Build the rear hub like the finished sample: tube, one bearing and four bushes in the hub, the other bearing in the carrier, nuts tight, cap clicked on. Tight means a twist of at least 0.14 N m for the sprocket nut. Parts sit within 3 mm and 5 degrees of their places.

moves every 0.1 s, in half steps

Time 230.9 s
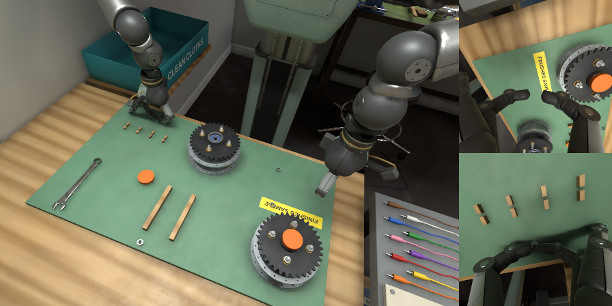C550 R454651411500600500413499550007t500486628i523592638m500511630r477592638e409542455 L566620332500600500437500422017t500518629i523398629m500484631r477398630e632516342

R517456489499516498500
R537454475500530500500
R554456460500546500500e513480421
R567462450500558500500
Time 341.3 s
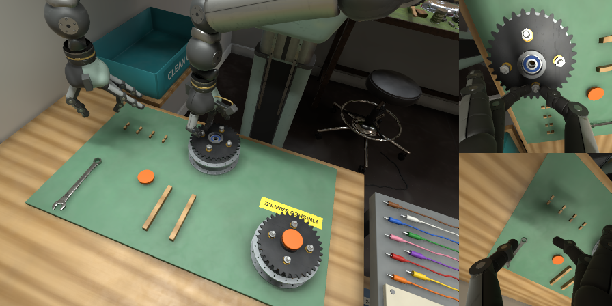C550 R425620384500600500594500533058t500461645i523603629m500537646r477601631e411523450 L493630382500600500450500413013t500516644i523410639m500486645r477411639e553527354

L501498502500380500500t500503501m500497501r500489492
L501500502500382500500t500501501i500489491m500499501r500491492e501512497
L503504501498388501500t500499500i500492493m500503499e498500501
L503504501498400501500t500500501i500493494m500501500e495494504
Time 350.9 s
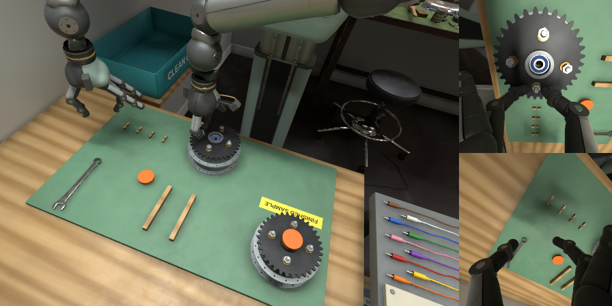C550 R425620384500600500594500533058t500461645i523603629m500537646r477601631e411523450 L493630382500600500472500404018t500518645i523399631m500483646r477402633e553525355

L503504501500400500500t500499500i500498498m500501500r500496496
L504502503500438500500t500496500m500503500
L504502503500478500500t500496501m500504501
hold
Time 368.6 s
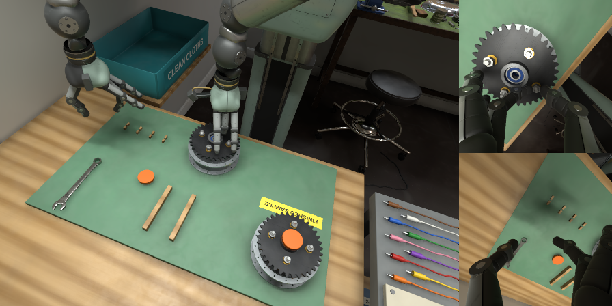C550 R425620384500600500594500533058t500461645i523603629m500537646r477601631e411523450 L506630387500600500481500598011t500516644i523412640m500488645r477414641e556510357

L504496503500386500500t500501500m500499500
L504498503498384501500m500499500e509530482
L504500503498382501500
L504500503500382500500
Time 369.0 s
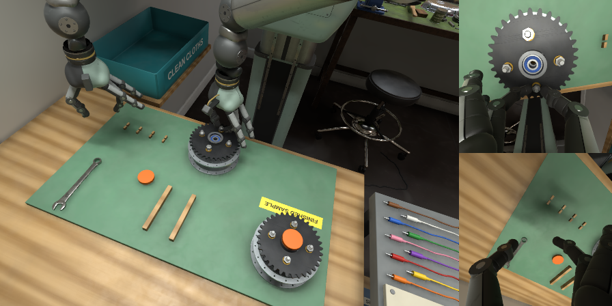C550 R425620384500600500594500533058t500461645i523603629m500537646r477601631e411523450 L507630387500600500413500549013t500517644i523411640m500486645r477413641e559517352

L504500503500382500500i500498499m500499500r500498499
L502500504499384498500t500501501i500486489m500498501r500484488e505532488
L502502504499390498500t500500501i500489492r500487491
L504504503500398500500t500501500i500490492m500500501r500489491
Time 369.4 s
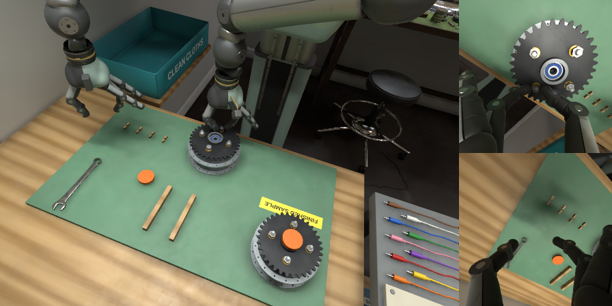C550 R425620384500600500594500533058t500461645i523603629m500537646r477601631e411523450 L507630387500600500406500465015t500518645i523402633m500485646r477402633e560525350

L504504503500432500500t500499500m500501500
L504502500500476500500t500495499i500500499m500506498r500500499
L504502498500538500500t500492498i500504503m500511496r500506505e491486509
L505502497500590500500t500491497i500506505m500513495
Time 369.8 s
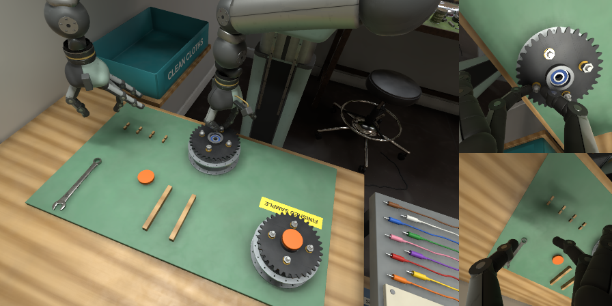C550 R425620384500600500594500533058t500461645i523603629m500537646r477601631e411523450 L506631387500600501414500449010t500516644i523400631m500488645r477401631e561526349

L504502498500614500500i500506505r500506505
L504500498500618500500t500492497i500506505m500512495r500506505
L504500498500622500500i500507505r500507505
L504500498500622500500i500507504r500507504
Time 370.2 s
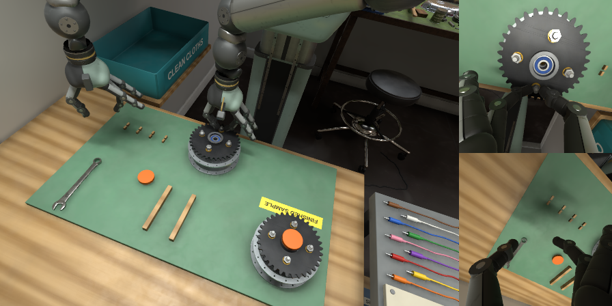C550 R425620384500600500594500533058t500461645i523603629m500537646r477601631e411523450 L507631387500600500405500531008t500515644i523407637m500489645r477408638e559520352

L504500498500620500500i500507504r500506504
L502500499501616502500i500507504r500506504e486464522
L502500499501616502500i500507504r500506504
L502498499500604500500t500494498i500504502m500509497r500503501
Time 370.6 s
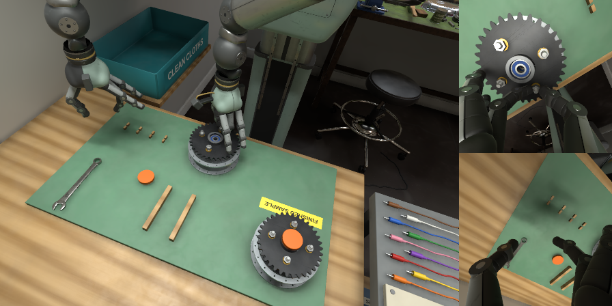C550 R425620384500600500594500533058t500461645i523603629m500537646r477601631e411523450 L507631387500600500463500593008t500515644i523416642m500489645r477416643e556512356

L502496499500570500500t500498499i500499499m500503499r500498499
L500494500500522500500t500500499i500495497m500499500r500495497
L500494500498462501500t500501500
L503494501498410501500m500499500r500499499
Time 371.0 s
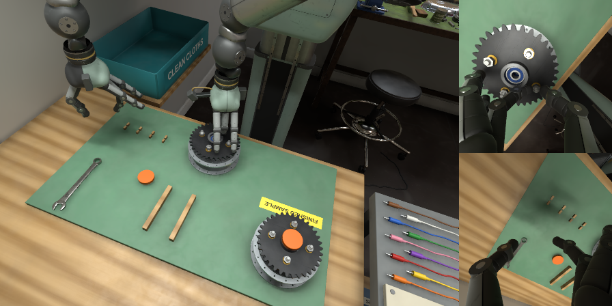C550 R425620384500600500594500533058t500461645i523603629m500537646r477601631e411523450 L506630387500600500481500598011t500516644i523414641m500488646r477413641e556510357

L505498502500386500500t500501500m500499500
L504498503500388500500t500502500m500498500
L503498501500430500500
L503500501500474500500
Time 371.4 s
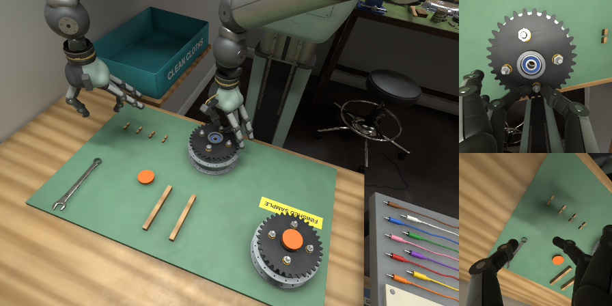C550 R425620384500600500594500533058t500461645i523603629m500537646r477601631e411523450 L507630386500600500421500561014t500518644i523413640m500486646r477413641e558516353

hold
Li500495497m500498500r500495497
L504498503500492500500i500491494r500490493
L504498503500450500500t500501501i500490493m500497501r500489492e501508497
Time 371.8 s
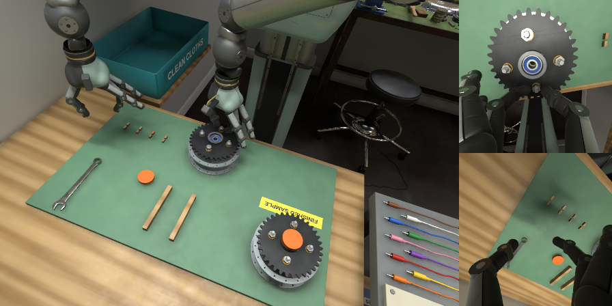C550 R425620384500600500594500533058t500461645i523603629m500537646r477601631e411523450 L507630387500600500419500558016t500518644i523408637m500485646r477409638e558517353

L502498504498408501500i500491493r500490492
L502500504498388501500i500493495
L502500504500384500500t500499500i500495496m500501500r500495496
L503502501500388500500t500497499m500504499r500498498
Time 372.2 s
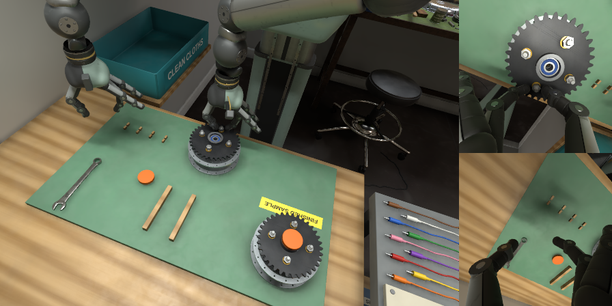C550 R425620384500600500594500533058t500461645i523603629m500537646r477601631e411523450 L507630387500600500401500486018t500519645i523398630m500483646r477399630e560523350

L503504501500398500500t500494498i500502502m500509497r500504503
L504504503500434500500t500497500i500499499m500502500r500500499
Lt500499500r500498499
L504500500499536498500t500497499i500499499m500503499r500499500e494484505
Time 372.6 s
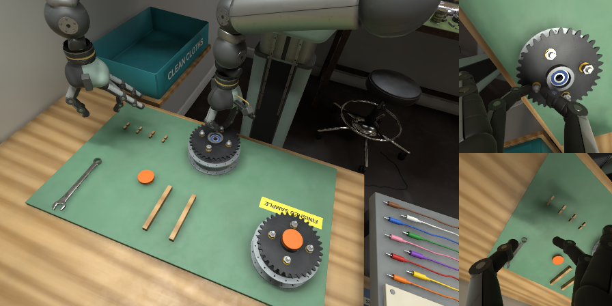C550 R425620384500600500594500533058t500461645i523603629m500537646r477601631e411523450 L506631387499600500420500439012t500516644i523400631m500487646r477399630e561528349

L504502498500590500500t500493497i500503502m500510496r500504503
L504500500500614500500t500492497i500506505m500511495r500506505
L504500500500620500500i500506505m500512495r500506505
L503500501500622500500i500505503m500511496r500506505
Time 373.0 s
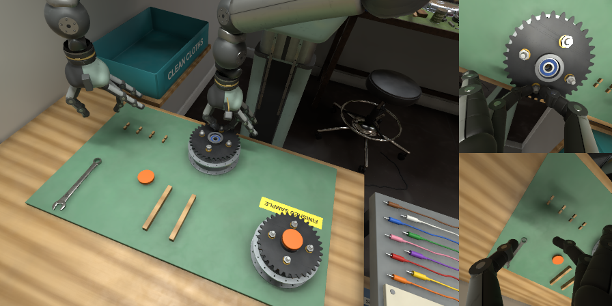C550 R425620384500600500594500533058t500461645i523603629m500537646r477601631e411523450 L507631387500600500401500512009t500515644i523406637m500489645r477403634e559521351

L502500499500616500500i500504503r500507505e488464517
L502498499501616502500t500493498i500503502r500507505
L502498499501616502500i500505503r500507504
L502498499500612500500t500492497i500502501r500507504
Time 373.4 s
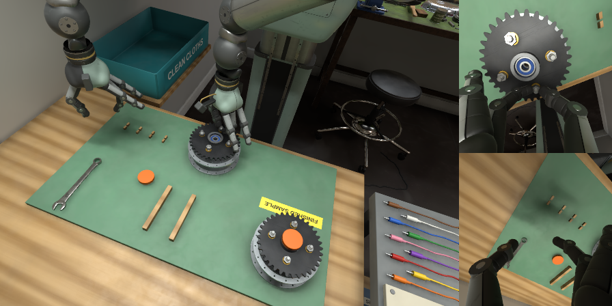C550 R425620384500600500594500533058t500461645i523603629m500537646r477601631e411523450 L507631387500600500446500584009t500515644i523411640m500488645r477411640e557514355

L500498500500602500500t500494498m500509497r500503502
L500496500500568500500t500498499i500498499m500503499r500498499
L502494499500526500500t500501500i500498499m500499500r500496498
L503494501500462500500
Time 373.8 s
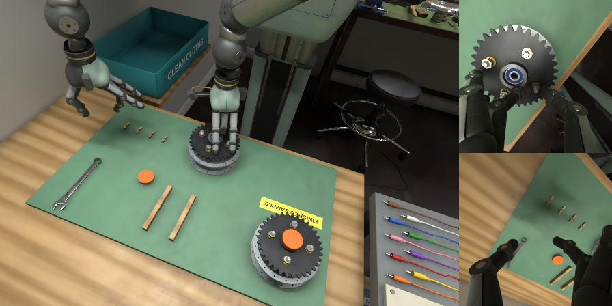C550 R425620384500600500594500533058t500461645i523603629m500537646r477601631e411523450 L507630387500600500493500600010t500516644i523411640m500488646r477412641e555510358

L503494501500408500500t500501500m500499500r500498499e510520484
L504498503500386500500t500501500m500499500
L502498504498382501500t500502500m500498500
L502498504498382501500
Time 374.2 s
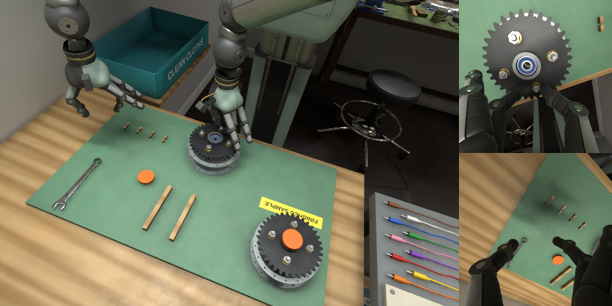C550 R425620384500600500594500533058t500461645i523603629m500537646r477601631e411523450 L506630387500600500426500567013t500517644i523410640m500487646r477410639e558515354

L504500503500382500500t500501500i500499499r500498499
L504500503500384500500t500501500i500494495m500498500r500496497e507532488
L504502503500384500500t500500501i500487490m500499501r500488490
L504502503500388500500t500498500i500489491m500502500r500489491
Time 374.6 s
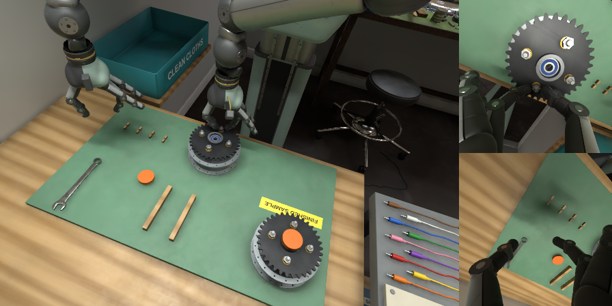C550 R425620384500600500594500533058t500461645i523603629m500537646r477601631e411523450 L507630387500600500401500485016t500518644i523405635m500485646r477407637e560523350

L502504504500400500500t500500501i500493494m500499501r500490492
L502504504499430498500t500497500m500502500
L503502501499474498500t500497499m500503499r500497497
L504502498500538500500t500494498i500500499m500509497r500501501
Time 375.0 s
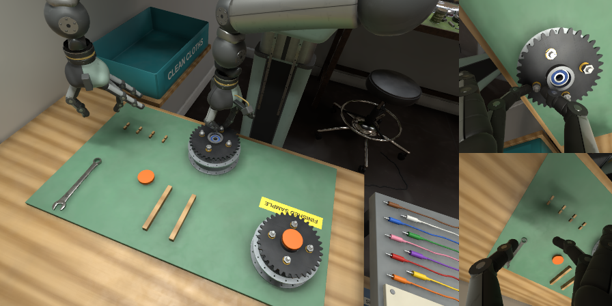C550 R425620384500600500594500533058t500461645i523603629m500537646r477601631e411523450 L506631387500600500420500439013t500516645i523401632m500486646r477398630e560528349

L505502497500590500500t500492497i500504503m500513495r500506505e495470507
L506500499500614500500i500506504r500506505
L504500500500622500500t500492497i500505503m500512495r500506505
L504500498500622500500i500502502r500506505
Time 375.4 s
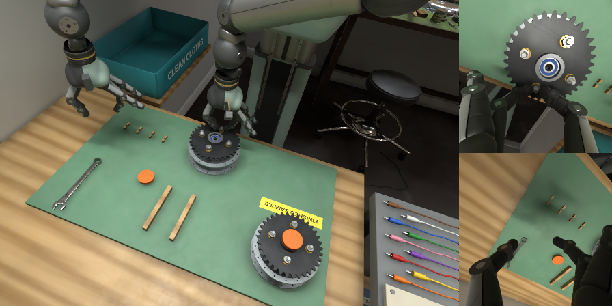C550 R425620384500600500594500533058t500461645i523603629m500537646r477601631e411523450 L507631387500600500400500510009t500515644i523411640m500489645r477404635e559521351

L502500499500620500500r500507505
L502500499500618500500i500499499
L501498497501616502500
L501498497501614502500i500502501r500503502e488464521
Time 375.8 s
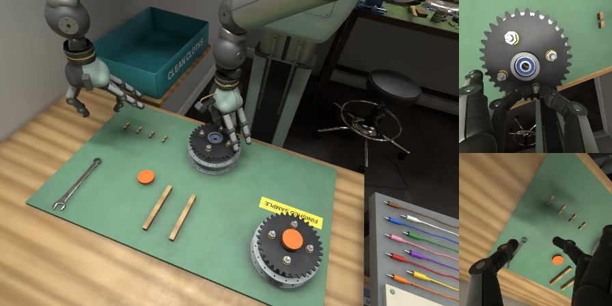C550 R425620384500600500594500533058t500461645i523603629m500537646r477601631e411523450 L507631387500600500445500583009t500515644i523411640m500489645r477410640e557514355

L500498500500604500500t500494498i500502501m500509497
L500496500500570500500t500498499i500501500m500503499r500501500
L500494500500524500500t500501500i500499499m500499500r500498499
L500494500501462502500i500498499
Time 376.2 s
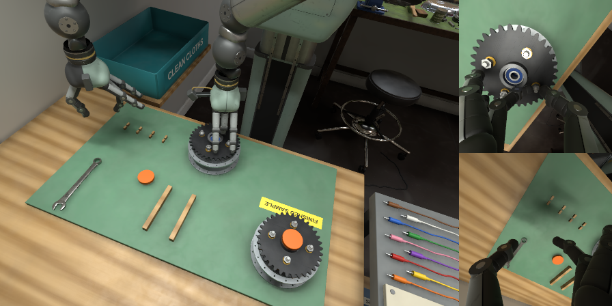C550 R425620384500600500594500533058t500461645i523603629m500537646r477601631e411523450 L507631387500600500493500600010t500515644i523413640m500488646r477412640e555509358

L503494501501408502500t500501500m500499500
L505496502500384500500t500501500m500499500
L504498503499382498500t500502500m500498500
L502500504499380498500i500496498m500497500r500497498e505532487
